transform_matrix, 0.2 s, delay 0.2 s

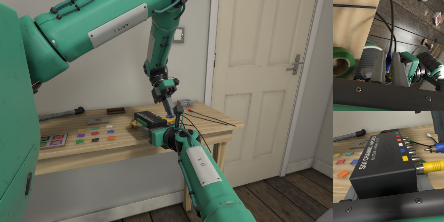R 420 445 47, -25 96 -7, 97 25 -1, 60. L 503 457 84, 14 -60 -79, 20 -76 62, 10. Camera 246 -203 324, 32 90 -31, 94 -33 0
right matrix: -0.009 0.967 -0.255 0.420 0.073 0.255 0.964 0.445 0.997 -0.010 -0.073 0.047; gripper: 0.060
left matrix: 0.968 0.205 0.143 0.503 0.249 -0.759 -0.601 0.457 -0.015 0.618 -0.786 0.084; gripper: 0.010

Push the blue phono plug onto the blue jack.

right matrix: -0.010 0.967 -0.255 0.419 0.070 0.255 0.964 0.445 0.997 -0.009 -0.070 0.048; gripper: 0.050
left matrix: 0.969 0.204 0.142 0.502 0.248 -0.760 -0.601 0.455 -0.015 0.618 -0.786 0.082; gripper: 0.000
